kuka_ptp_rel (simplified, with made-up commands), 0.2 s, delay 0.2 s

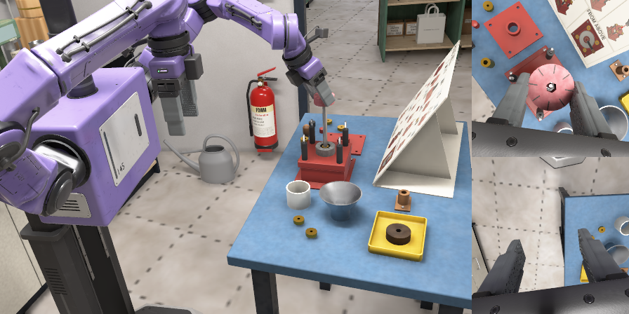R joints 154 45 71 109 95 129 -163, 340 -152 368, 0 0 -100, 0 100 0, 66. L joints 142 41 50 104 -54 -94 -63, 555 249 234, 38 27 -89, 60 -80 1, 50. Torso joints 666. Base. Camera 634 -855 710, -24 83 -50, 97 22 -11

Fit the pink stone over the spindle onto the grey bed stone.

L: PTP_REL {A1 -0.19, A2 0.13, A3 -0.29, A4 0.54, A5 -0.61, A6 0.53, A7 0.28}
L: GRIP(39.6)
